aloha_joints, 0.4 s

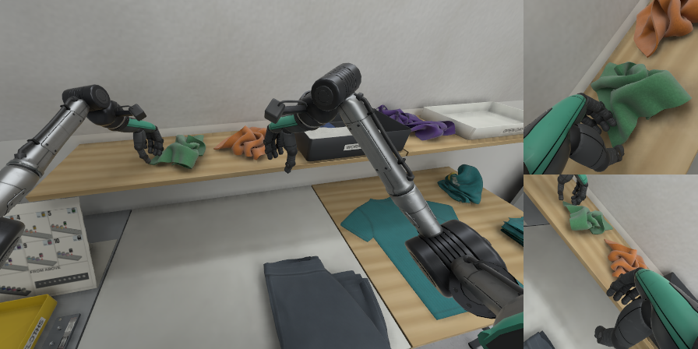R joints 46 30 -23 113 43 -100 19, 499 -149 1230, 4 1 -100, 94 34 4, 50, tips 15 14 124, 21 79 126, 4 79 125, -13 80 122, -27 82 109. L joints 74 18 -40 42 54 -71 -16, 695 191 1171, -1 1 -100, -90 44 1, 30, tips 15 -24 124, 21 -70 125, 4 -69 125, -12 -70 122, -28 -72 109. Torso joints 428. Base. Head -12 36. Camera 88 -18 1503, 79 -17 -59, -21 -98 0
[1.300, 0.307, -0.691, 0.737, 0.945, -1.235, -0.273, 0.31, 0.015, -0.024, 0.124, 0.021, -0.070, 0.125, 0.004, -0.069, 0.125, -0.012, -0.070, 0.122, -0.028, -0.072, 0.109, 0.810, 0.522, -0.401, 1.971, 0.745, -1.740, 0.324, 0.52, 0.015, 0.014, 0.124, 0.021, 0.079, 0.126, 0.004, 0.079, 0.125, -0.013, 0.080, 0.122, -0.027, 0.082, 0.109, 0.428, 0.000, 0.000, 0.000, -0.208, 0.628]

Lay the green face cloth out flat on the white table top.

[1.286, 0.310, -0.691, 0.746, 0.942, -1.226, -0.270, 0.31, 0.015, -0.024, 0.124, 0.021, -0.070, 0.125, 0.004, -0.069, 0.125, -0.012, -0.070, 0.122, -0.028, -0.072, 0.109, 0.810, 0.522, -0.401, 1.971, 0.746, -1.740, 0.324, 0.52, 0.015, 0.014, 0.124, 0.021, 0.079, 0.125, 0.004, 0.079, 0.125, -0.013, 0.080, 0.122, -0.027, 0.083, 0.109, 0.428, 0.000, 0.000, 0.000, -0.206, 0.629]
